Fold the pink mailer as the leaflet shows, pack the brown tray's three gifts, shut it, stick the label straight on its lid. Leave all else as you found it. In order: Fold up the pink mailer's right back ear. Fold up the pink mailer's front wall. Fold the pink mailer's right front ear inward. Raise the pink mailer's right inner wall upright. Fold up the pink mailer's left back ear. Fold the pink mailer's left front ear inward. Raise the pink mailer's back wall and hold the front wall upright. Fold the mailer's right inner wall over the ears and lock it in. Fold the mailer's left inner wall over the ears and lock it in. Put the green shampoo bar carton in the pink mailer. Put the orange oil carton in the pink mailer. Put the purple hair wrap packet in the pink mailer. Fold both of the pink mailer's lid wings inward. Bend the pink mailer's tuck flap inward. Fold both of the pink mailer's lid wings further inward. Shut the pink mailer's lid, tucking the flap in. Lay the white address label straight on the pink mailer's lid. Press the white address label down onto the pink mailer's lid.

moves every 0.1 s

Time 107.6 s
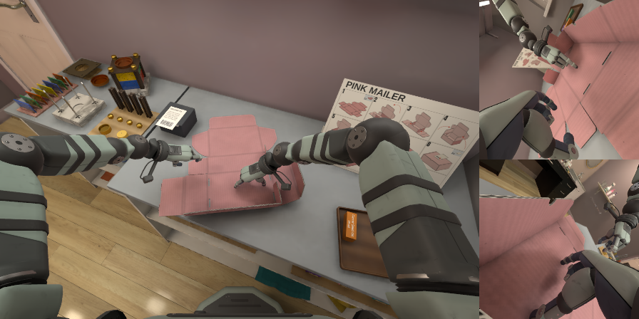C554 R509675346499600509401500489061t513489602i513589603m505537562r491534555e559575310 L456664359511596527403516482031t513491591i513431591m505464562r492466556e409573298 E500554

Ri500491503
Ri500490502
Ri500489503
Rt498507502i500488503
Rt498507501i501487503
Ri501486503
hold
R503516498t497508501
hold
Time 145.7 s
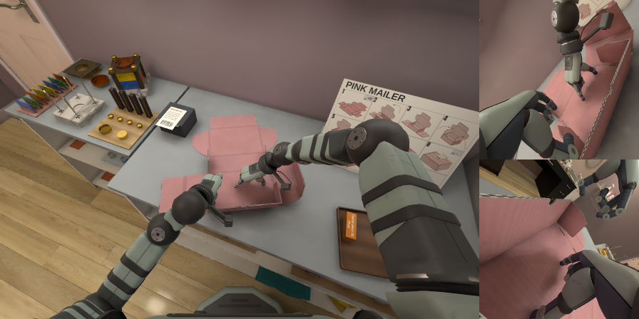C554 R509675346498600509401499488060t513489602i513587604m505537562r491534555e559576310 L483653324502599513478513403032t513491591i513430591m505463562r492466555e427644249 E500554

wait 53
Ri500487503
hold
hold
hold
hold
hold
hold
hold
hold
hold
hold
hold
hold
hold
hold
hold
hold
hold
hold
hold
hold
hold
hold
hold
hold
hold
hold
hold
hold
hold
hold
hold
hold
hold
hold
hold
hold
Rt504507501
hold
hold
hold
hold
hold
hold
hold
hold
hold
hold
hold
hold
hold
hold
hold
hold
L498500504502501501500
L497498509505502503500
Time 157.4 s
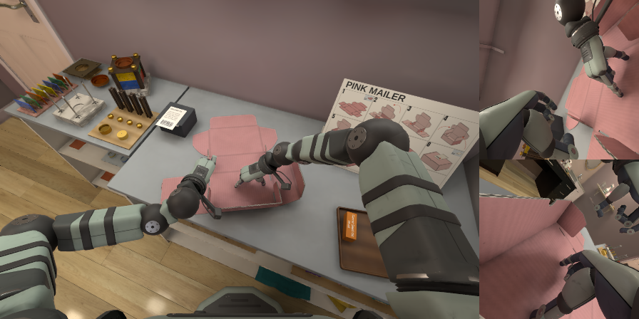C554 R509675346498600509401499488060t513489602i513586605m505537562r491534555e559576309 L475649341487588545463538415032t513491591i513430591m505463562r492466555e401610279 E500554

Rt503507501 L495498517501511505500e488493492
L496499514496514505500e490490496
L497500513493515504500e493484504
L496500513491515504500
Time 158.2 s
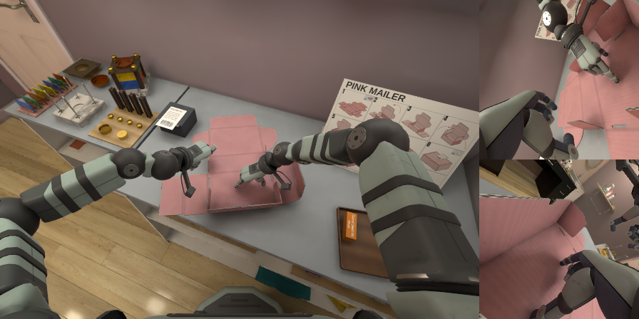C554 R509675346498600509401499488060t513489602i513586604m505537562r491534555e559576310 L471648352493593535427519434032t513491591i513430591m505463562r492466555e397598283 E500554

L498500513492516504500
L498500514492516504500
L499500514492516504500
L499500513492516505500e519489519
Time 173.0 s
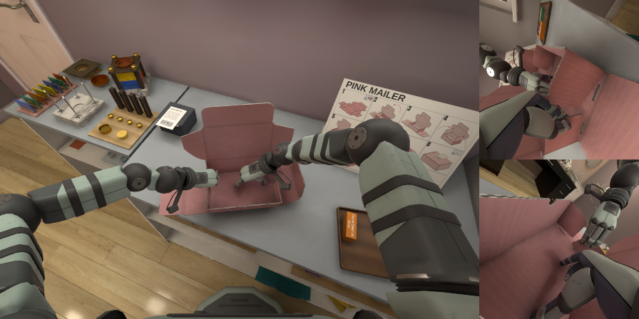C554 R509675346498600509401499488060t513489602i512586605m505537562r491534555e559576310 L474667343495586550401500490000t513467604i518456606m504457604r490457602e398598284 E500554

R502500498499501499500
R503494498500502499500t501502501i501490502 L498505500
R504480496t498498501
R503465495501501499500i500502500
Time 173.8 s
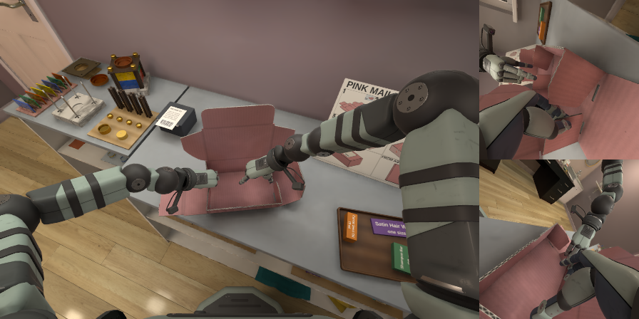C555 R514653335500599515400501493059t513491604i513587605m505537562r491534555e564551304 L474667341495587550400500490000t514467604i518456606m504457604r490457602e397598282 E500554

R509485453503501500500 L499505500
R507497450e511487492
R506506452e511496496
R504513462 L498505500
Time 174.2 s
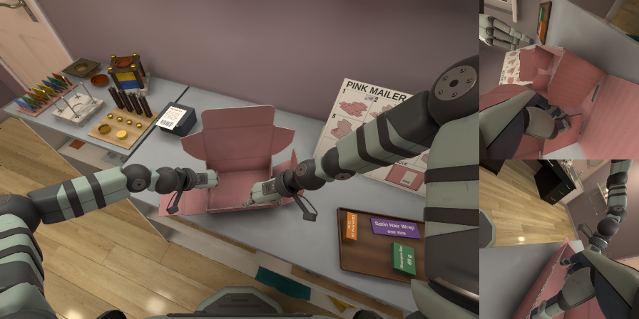C555 R517653315500599517400501494059t513491604i513588604m505537562r491534555e569543300 L474667342495587550400500490000t514467604i518456606m504457604r490457602e398598282 E500554

R502519479
R500520496 L498505501
R499514510
R498506517
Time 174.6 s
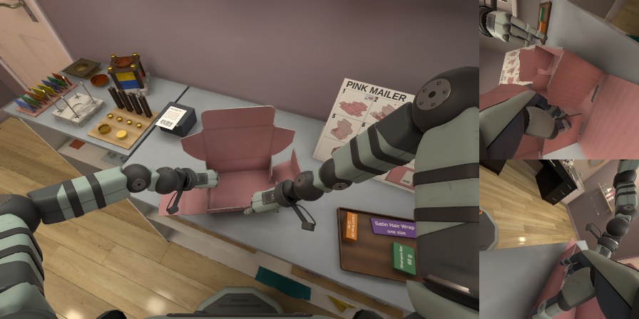C555 R517659315500599516400501494059t513491604i513588604m505537562r491534555e569549303 L474667342495587550400500490000t514467604i518456606m504457604r490457602e398598282 E500554

R498502517
R498500514
R499500510
R499501507
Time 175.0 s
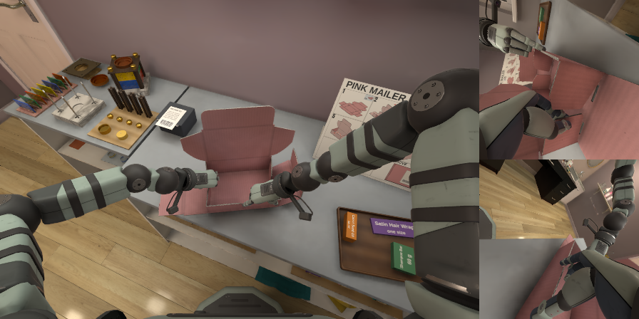C554 R516659321499599516400500493059t513491604i513588604m505537562r491534555e568550303 L474667342495587550400500490000t514467604i518456606m504457604r490457602e397598283 E500554

Ri500501500
L498505501
Ri500501500
hold
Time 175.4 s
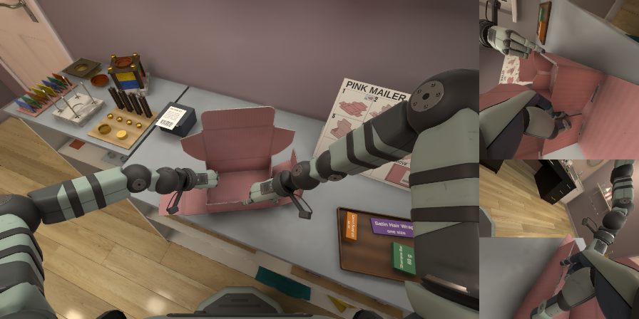C554 R516659321499599516400500493059t513491604i513588604m505537562r491534555e568550304 L474668342495587550400500490000t514467604i518456606m504457604r490457602e397598283 E500554

hold
R500502501
R499502503
hold
hold
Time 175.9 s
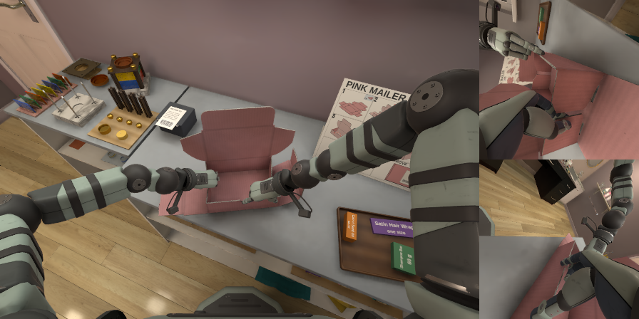C554 R516659322499599516400500493059t513491604i512588604m505537562r491534555e568550304 L474668342495587550400500490000t514467604i518456606m504457604r490457602e397598283 E500554

hold
hold
R500502500
hold
Ri501501500
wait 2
L498505501501499501500
L498508500505499501500
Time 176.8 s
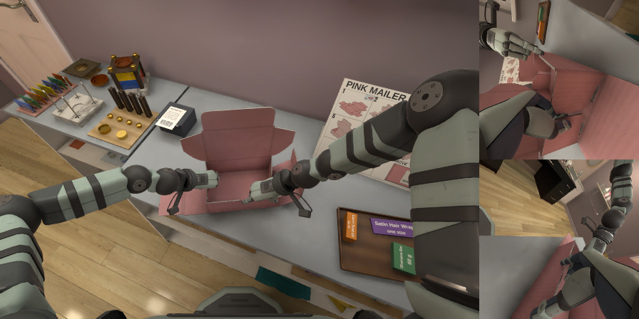C555 R516659322499599516400500493059t513491604i512589604m505537562r491534555e568550304 L475668342495586551401500490000t514467604i518456606m504457604r490457602e397598282 E500554

Ri502500500 L497511500508500501500
L497511500510500502500
L497511500510500502500
L497512500510500502500
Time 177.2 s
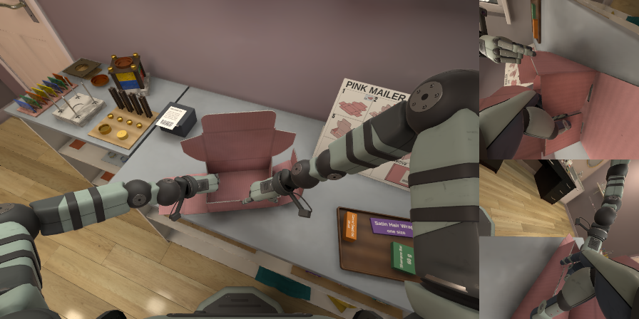C554 R516659322499599516400500493060t513491604i513589604m505537562r491534555e568550304 L475669342494577564400501490000t513467604i518456606m504457604r490457602e396601280 E500554

L497513500510499502500t501486495i499510496m500502499r500501500
Ri500499500 L497513500509499502500
L497513500509500502500
L497513501510500502500
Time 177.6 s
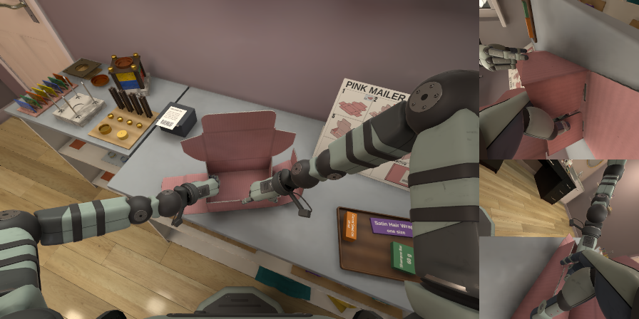C554 R516659323499599516400500493059t513491604i513588604m505537562r491534555e568550305 L475669342493566575401501490000t511467604i517457606m504457604r490457602e396604278 E500554

L497513501510500502500
Ri500498500 L497512501510500503500
Ri500497501 L497513501509500503500
Ri500495501 L495513501
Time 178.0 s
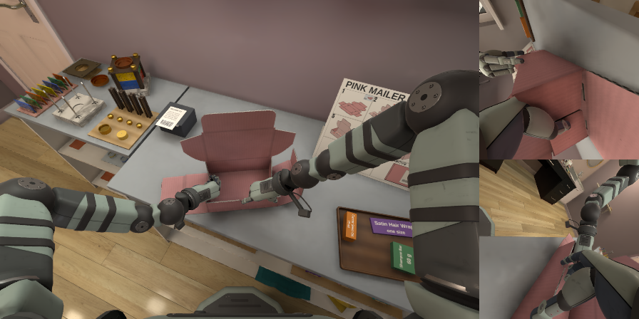C554 R515659323499599516400500493060t513491604i513589603m505537562r491534555e567550304 L475669342492557582401502489000t512467604i518456606m504456605r490457602e403595290 E500554

Ri501493502
Ri501491503
Ri501490503 L494513501
Ri501490503
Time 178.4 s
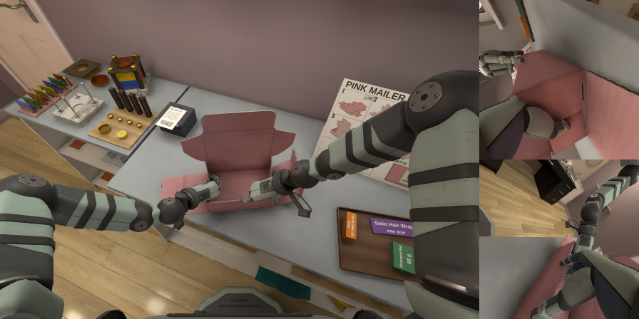C554 R516659323499599516400500493057t513491604i514583605m505537562r491534555e568550304 L475669342492558581401501489000t512467604i518456606m504456605r490456602e404593291 E500554

Ri500490502
Ri499501500 L495512501e507509502
Ri499508498 Le507507503
Ri499510497 L495511501
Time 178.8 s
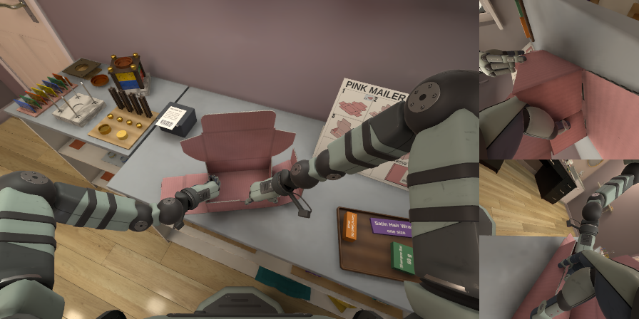C554 R516660322500599516400501493056t513490603i513582606m505537562r491534555e567550304 L475669342492558581401501489000t512467604i518456606m504456605r490456602e404592292 E500554

Ri499510497
Ri499508497
Ri499507497
hold
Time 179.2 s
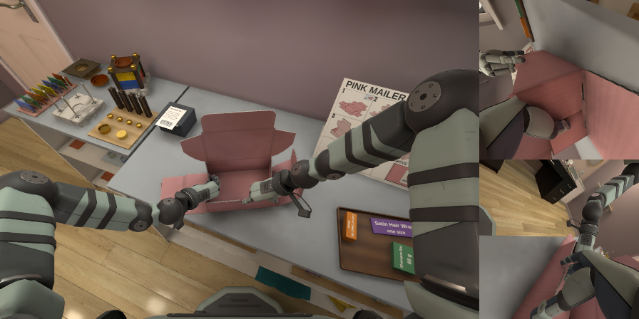C554 R516659322500599516400501493060t513490603i513589603m505537562r491534555e567550304 L475669342492558581401501489000t512467604i518456606m504456605r490456602e404592292 E500554

Ri499502499
Ri499498500
Ri499496501
Ri499494502
Ri499492503
Ri499491503
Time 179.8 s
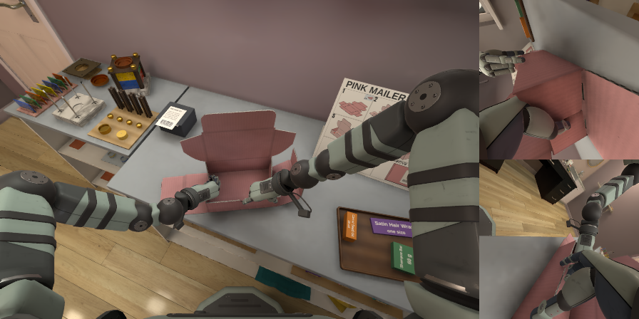C554 R516659322500599516400501493058t513491604i513585605m505537562r491534555e567550304 L475669342492558581401501489000t512467604i518456606m504456605r490456602e404592292 E500554

Ri499491502
Ri499492502
Ri499494501
hold
hold
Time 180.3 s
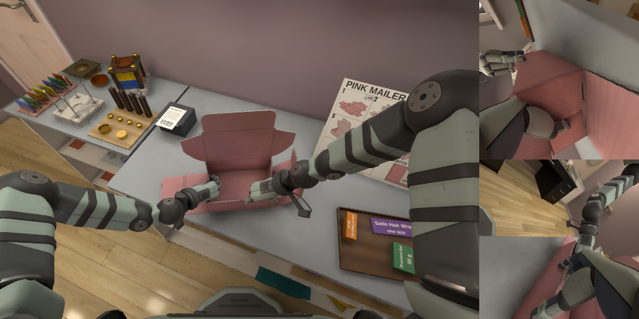C554 R516659322500599516400501493055t513490603i513579606m505537562r491534555e567550304 L475669342492558581401501489000t512467604i518456606m504456605r490456602e404592292 E500554

hold
Ri500499500
Ri499499500
hold
Ri499499500
Ri499500500
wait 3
Ri499500500
hold
Ri499501499
hold
Ri499501499
hold
hold
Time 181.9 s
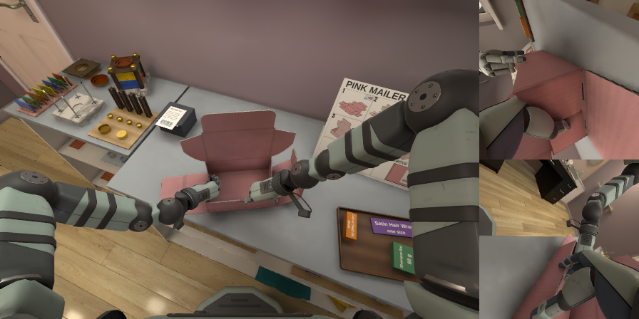C554 R516659322500599516400501493055t513490603i513580605m505537562r491534555e567550304 L475669342492558581401501489000t512467604i518456606m504456605r490456602e404592292 E500554

Ri499500500
Ri499499500
hold
Ri500498501
hold
Ri500497501
Ri499497500
Ri499498500
Ri499499500
Rt500504501i499499501
R500500498t500507500i500498496
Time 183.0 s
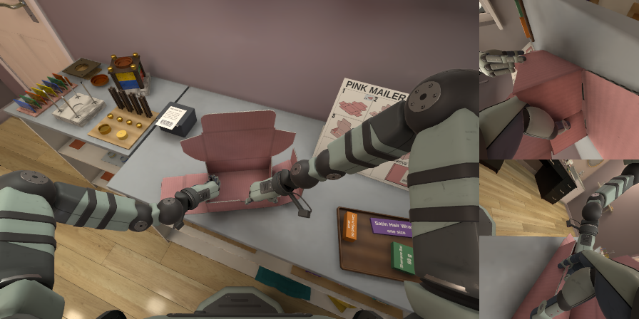C554 R516659322500599516400501493054t513491604i513579606m505537562r491534555e567550304 L475669342492558581401501489000t512467604i518456606m504456605r490456602e404592292 E500554

R501499494t500508498i500499495
R507497489499500501500t500506497i500500495
R515495486497499502500t500506494i500500494
R529494487495499504500t500506499i500498500
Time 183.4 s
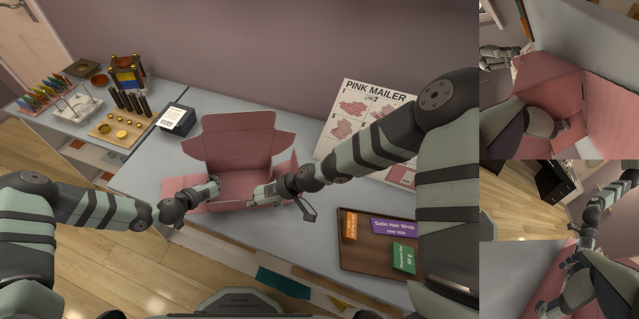C554 R519658318498599515400499493044t513500601i513576601m505537562r491534555e571549303 L475669341492558581401501489000t512467604i518456606m504456605r490456602e405592292 E500554

R542493490493498506500t499500500i500501500
R550494492491498508500t500501499i499500500
R553495495490497509500t500507498i500493498m500500499r500500499
R554498499492498508500t501515497i501485497m500500497r500500498
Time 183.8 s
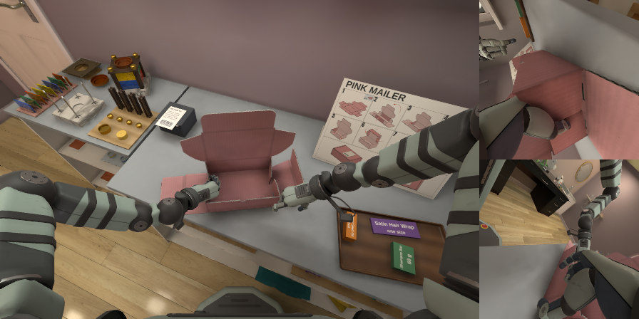C554 R539655314487599502401488491039t513504600i513574600m505537562r491534555e587549297 L475669342492558581401501489000t512467604i518456606m504456605r490456602e404592292 E500554

R554501503495499507500t500499498i500501498m501500500r500500501
R552504505497499507500t500494499i500507499m500500501
R548506507498499506500
R539507506499500505500i500504500
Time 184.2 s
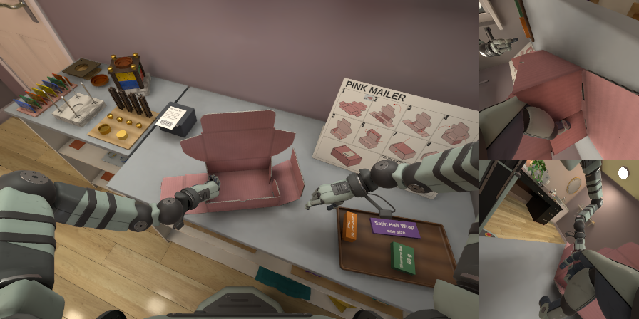C554 R561656316477597497403477490039t513504598i513575598m505537562r491534556e600557290 L475669342492558581401501489000t512467604i518456606m504456605r490456602e404592292 E500554

R526505505499500503500
R513502503
R503500502500500500500
hold
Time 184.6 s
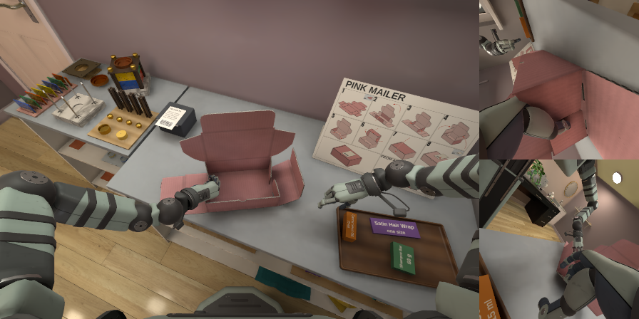C554 R568658318474596496404474490041t513503598i513576599m505537562r491534556e604561288 L475669342492558581401501489000t512467604i518456606m504456605r490456602e404592292 E500554

hold
R499500500
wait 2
R497500501
R496500502
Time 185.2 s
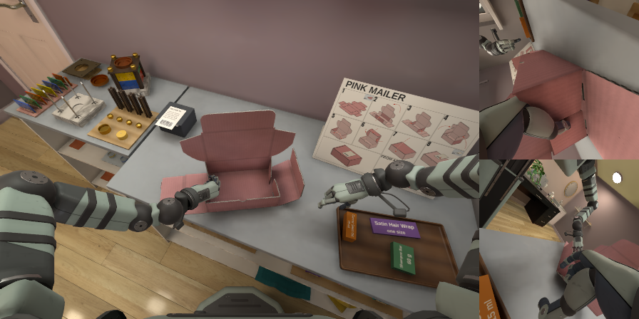C554 R568658318474596496404474490041t513503598i513576599m505537562r491534556e604561288 L475669342492558581401501489000t512467604i518456606m504456605r490456602e404592292 E500554

R497500501
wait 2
Rm500500501
Rt500497503i501504504m500500510r500499504
Rt500492505i502509506m499509527r500501521
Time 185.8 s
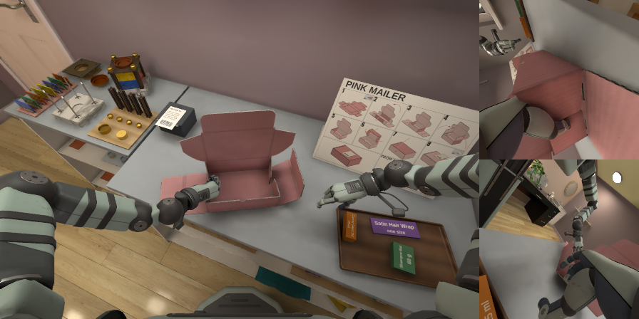C554 R568658318474597496404474490042t513502599i513577600m505536565r491534557e604561288 L475669342492558581401501489000t512467604i518456606m504456605r490456602e404592292 E500554

Rt502489505i504511505m498533539r498523542
Rt502490503i504508502m499550532r498546542
Rt501495501m499544516r497554525
Rt498498500m500522503r500532507
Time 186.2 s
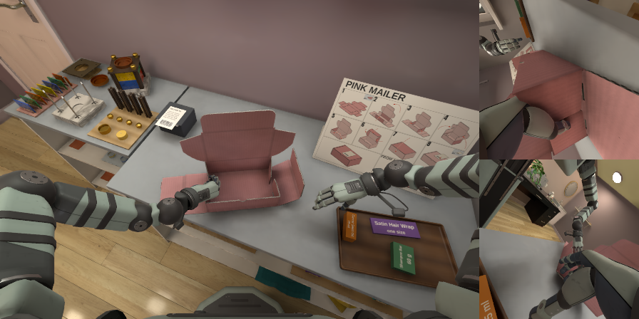C554 R568658318474596496404474490081t515490604i517589604m503580606r489572604e604561288 L475669342492558581401501489000t512467604i518456606m504456605r490456602e404592292 E500554

Rt498499500m500510500r501514499
Rm500504500r501507498
R498500506500500501500t499504501i500497501m500496500r500501499
R496500517t500508501i500494501m500491499r500495499
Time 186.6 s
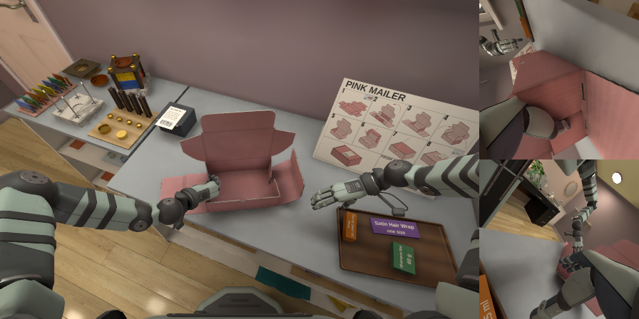C554 R568658319473596496404473490081t513490603i517589604m503588606r490588602e604562289 L475669342492558581401501489000t512467604i518456606m504456605r490456602e404592292 E500554

R494501531501501501500t500509501i500491501m500489500r500490500
R493502543i500490500m500496500r500495500
R493505546t500505500i500496500m500496500r500496500
R492508541t500504500i500496500m500497500r500497500
